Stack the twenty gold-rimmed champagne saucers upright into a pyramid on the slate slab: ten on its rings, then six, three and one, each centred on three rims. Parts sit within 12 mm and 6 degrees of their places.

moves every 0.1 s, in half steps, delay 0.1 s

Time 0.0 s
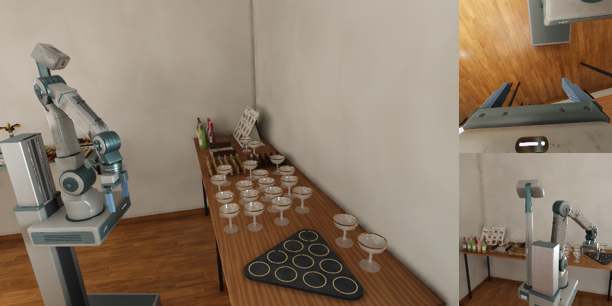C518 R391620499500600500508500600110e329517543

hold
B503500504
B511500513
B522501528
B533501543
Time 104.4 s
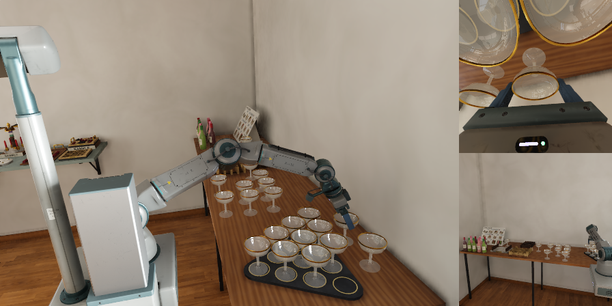C518 R603650498542591499503500600088e492578502

R494414465500508500500
R488406447500512500500
R484406435500516500500
R481412428500518500500
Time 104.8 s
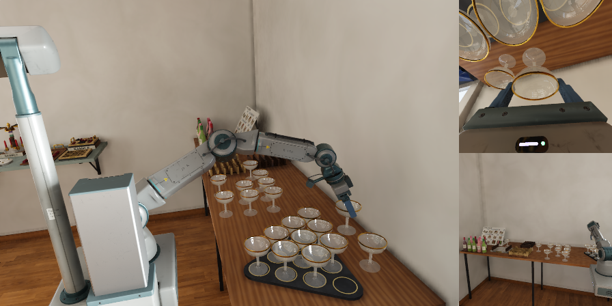C518 R601631489542591496511500599088e489568499

R479428416500524500500
R475442407500528500500
R468464400500532500500
R462480395498534500500e489478494
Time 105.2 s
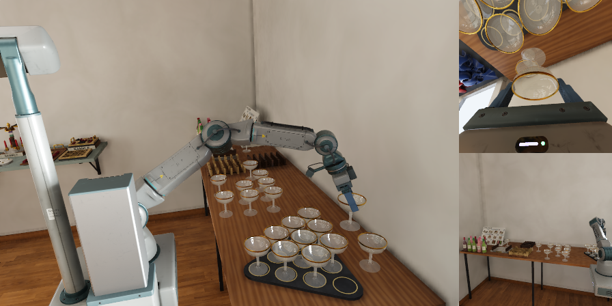C518 R596620472541591489527499596088e487562495

R459492392498536502500
R458500396500534502500
R459512404500528500500
R461530415500522500500
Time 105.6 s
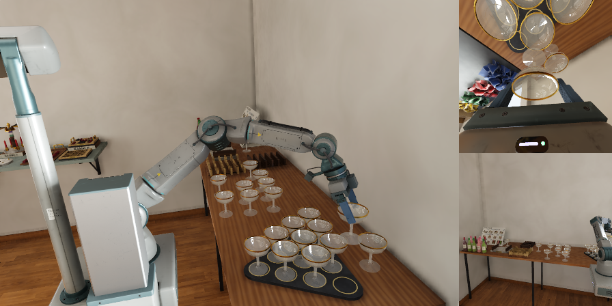C518 R587619448536591479552500586088e484557492

R471560441500514500500
R483582465500508500500
R492584487
R495570495498502500500
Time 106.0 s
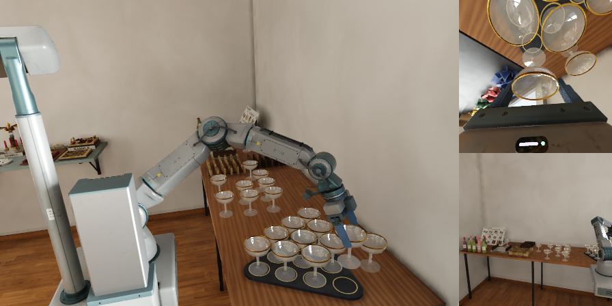C518 R583632439534591476558499582088e485558491

R498546498
R500528500
R500510500
hold
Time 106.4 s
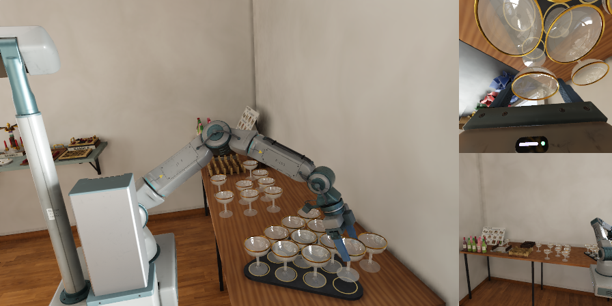C518 R582641439534591475558500581088e487561492

hold
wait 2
R498508500
R498520500
R498532500
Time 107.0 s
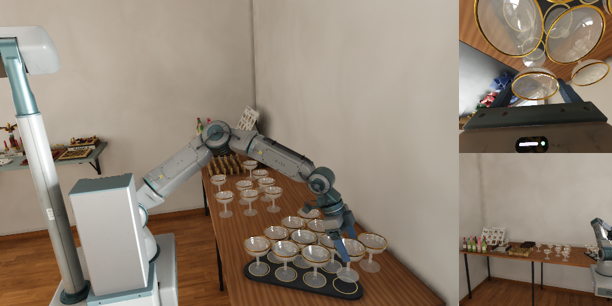C518 R582642439535591475558500581088e488562492

R498536500
R498536502
R500528500
R500518500
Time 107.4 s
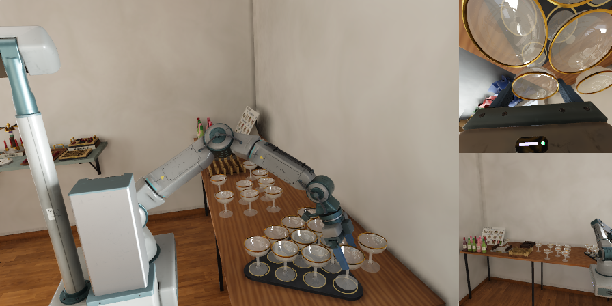C518 R582650439534591475558500581088e490565492

R500510500
hold
hold
hold
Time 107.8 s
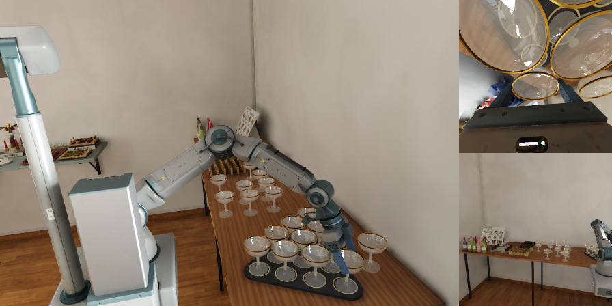C518 R582652439534591475558500581088e490565492

R498500500500500500511
hold
hold
hold
R500494500
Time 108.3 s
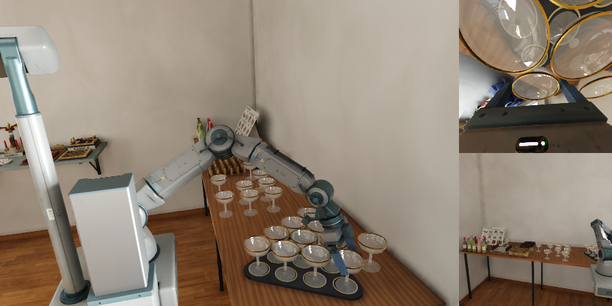C518 R582652439534591475558500581099e490565492

R500486500
R504468503e495494505
R509446508500498500500e491488505
R525442520500490500500e494492501
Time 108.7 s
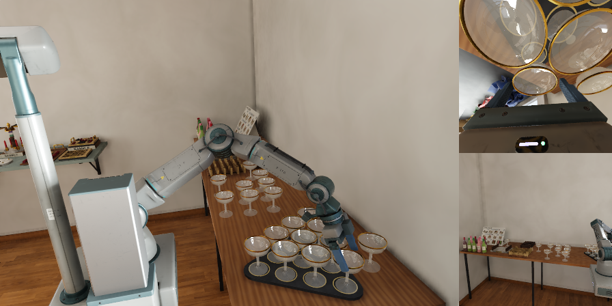C518 R582647439534591475558500581099e489564492

R547456536498482498500
R567480549497474495511
R576494559497466493500
R577502561499462492500
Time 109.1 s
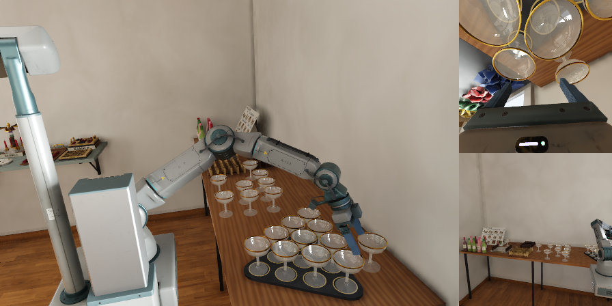C518 R595640449541589481542501591110e491567490

R577502561499462492500
R572512556499466494500
R561522548499474494500
R541526533501484496500
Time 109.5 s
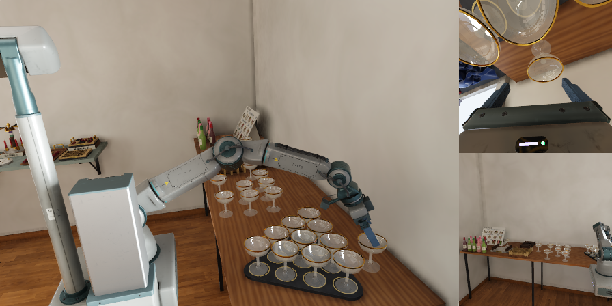C518 R610642460548587490519500598110e497576485

R521522518
R509514506500498498500
hold
hold
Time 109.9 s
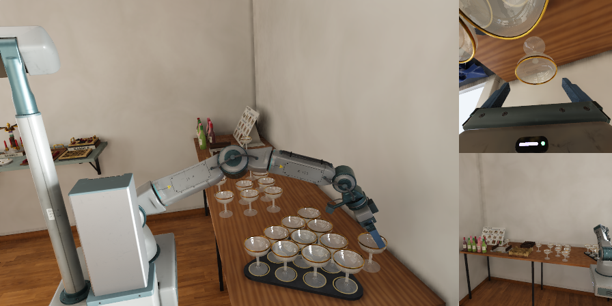C518 R613646463549587492516500599110e499581484

hold
R497516504
R497534508
R499544506
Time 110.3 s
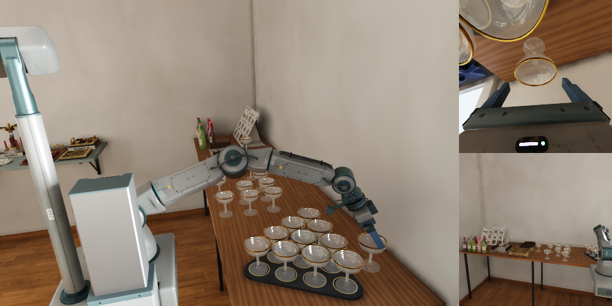C518 R613649464549587492516500599110e499581485

R500540502
R498528500
R498516502500500500473
hold
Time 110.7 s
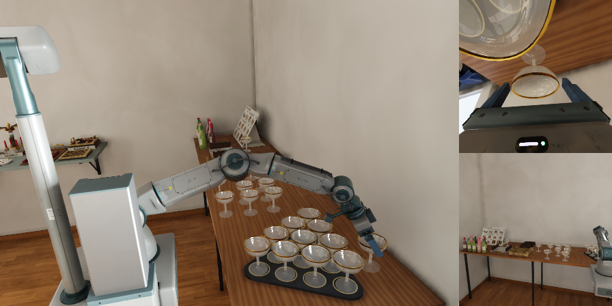C518 R613655464549587492516500599110e500584485

R500500500
hold
hold
hold
R500498498500500500490
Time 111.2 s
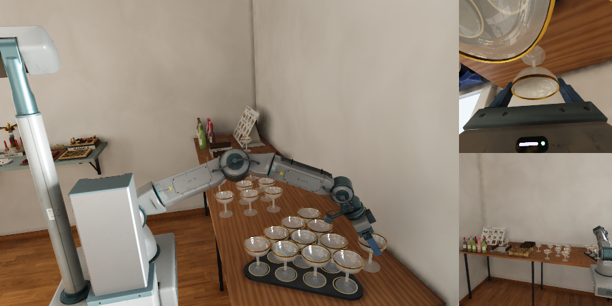C518 R613655464549587492516500599090e500584485

hold
hold
hold
R498488502
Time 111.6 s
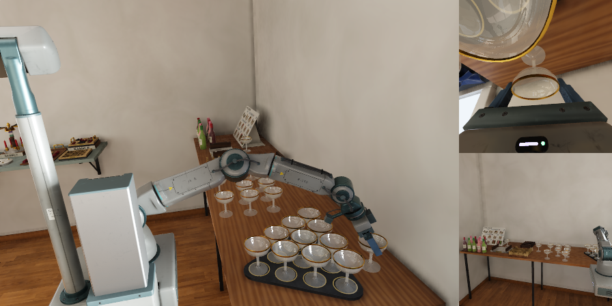C518 R613655464549587492516500599090e500584485

R498476500
R492450497
R487430494
R477406490
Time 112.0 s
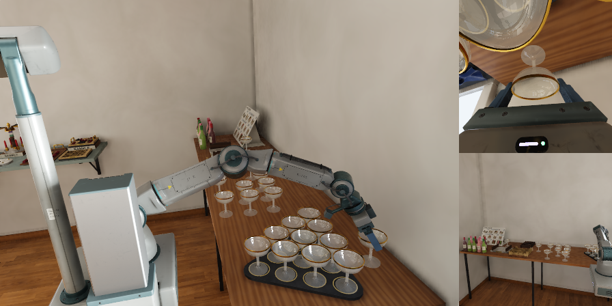C518 R612646463549587492516500599090e498578485

R468398487
R458394483e460426510
R449400480
R435414475
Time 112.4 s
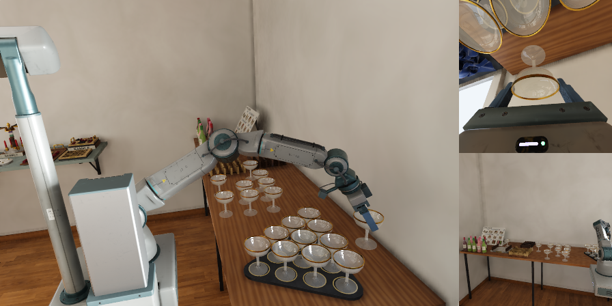C518 R603625460549587492516500599090e490563487

R420430471
R408446467
R404462468
R413484472
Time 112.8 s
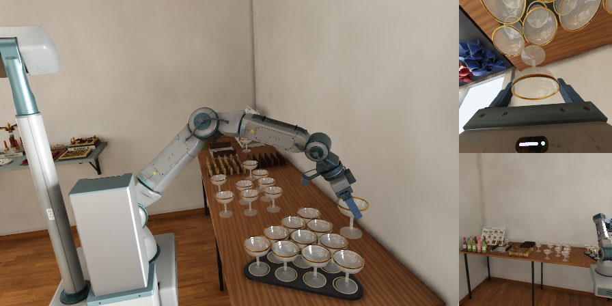C518 R585613453549587492516499599090e475545487

R430500481
R457510489
R477510494
R490508498
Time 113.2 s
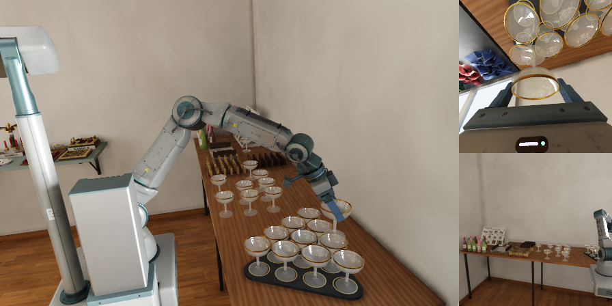C518 R574614450549587492516500599090e467538486

hold
hold
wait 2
R500510498
R500522498
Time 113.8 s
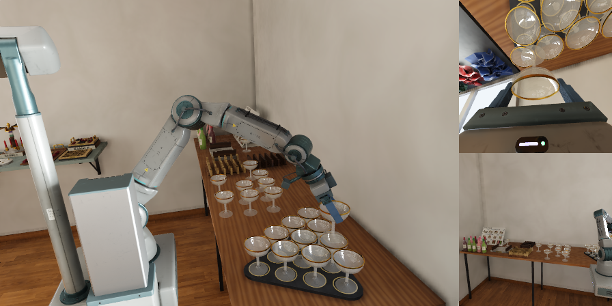C518 R574615450549587492516500599090e467538486

R500534500500500498500
R498540500
R498538500
R500530500
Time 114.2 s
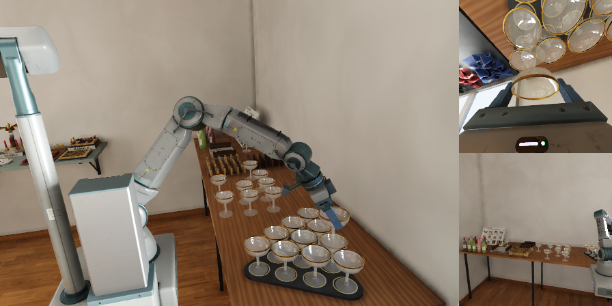C518 R574622450550587492516499599090e469539485

R500520500
R498512500
hold
hold
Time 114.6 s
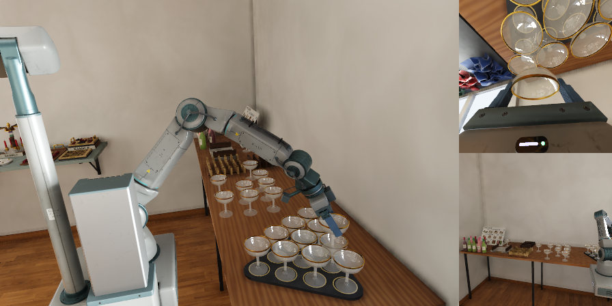C518 R574626450550586492516499599090e470540485

hold
R500500500500500500510
hold
hold
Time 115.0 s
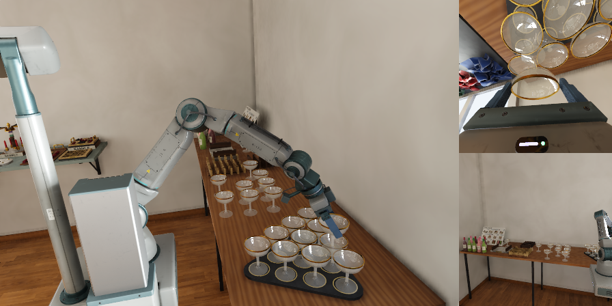C518 R574626450550586492516499599100e470540485

hold
R500494500
R500484500
R499466504
R496446510500498502500
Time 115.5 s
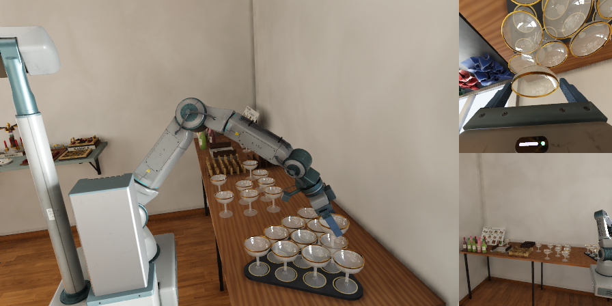C518 R574623450550586492516499599100e469539485

R491442533499494504500
R484458562499490504500e471486530
R477478592501486506510
R475492607500482510500
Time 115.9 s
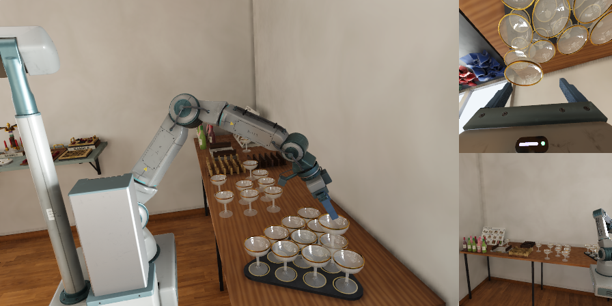C518 R571614462547588496510499600109e463536490

R472504611500478512500
R472514613500476514500
R472522613500474514500
R472528613500474514500
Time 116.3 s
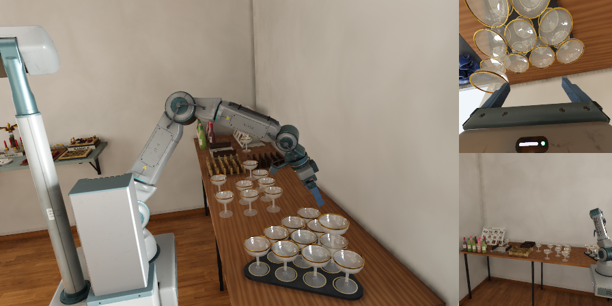C518 R565616486539592503493500600110e459536496

R470532611500472514500
R470532611498472514500
R470532611496472514500
R470532611495472515500
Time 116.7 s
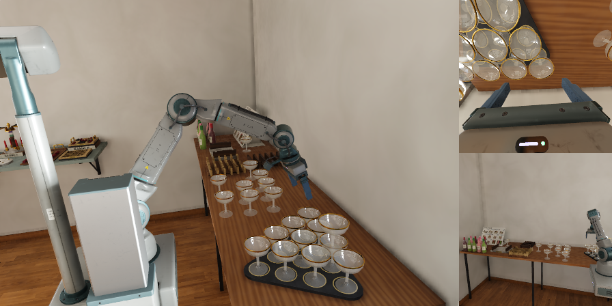C518 R559623509528596508473500596110e459539503

R470532609495472515500
R473532607496472514500
R470532611496472514500e508536548
R470532609494474513500
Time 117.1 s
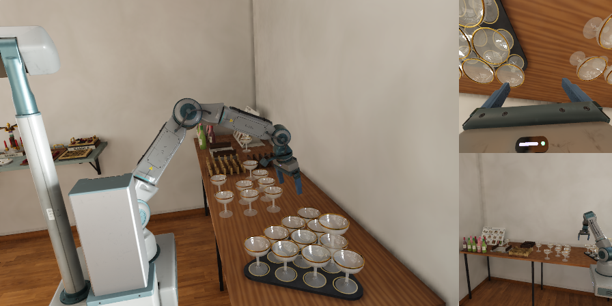C518 R553629532516598509454500589110e461545512

R472532609494474511500
R473532607494476509500
R471530607494478509500
R471532607494480509500
